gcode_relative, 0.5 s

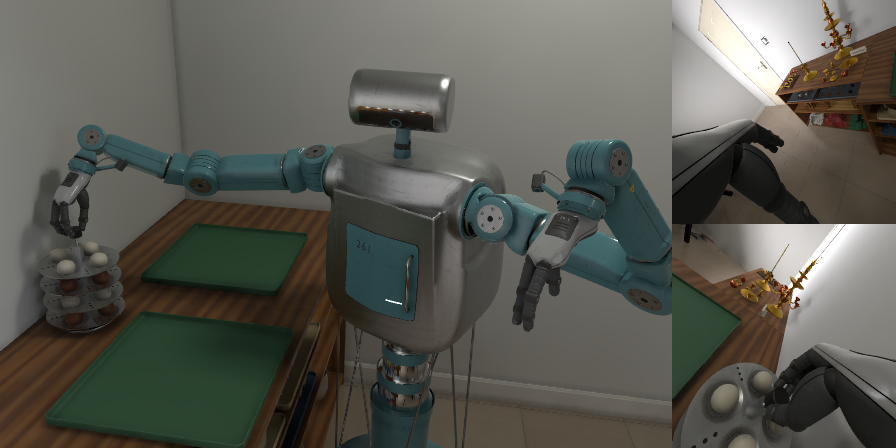R 513 -647 251, 0 0 -100, 97 26 0, 21, tips 15 27 124, 21 63 125, 3 64 125. L 358 440 402, 0 0 -100, -100 0 0, 96, tips 15 12 123, 21 -106 124, 4 -106 125. Base. Camera 1150 709 841, -71 -59 -38, -65 76 2

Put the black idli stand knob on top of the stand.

T1 G91 G1 X1.7 Y0.7 Z-12.4 A0.0 B0.0 C0.0 S6.6
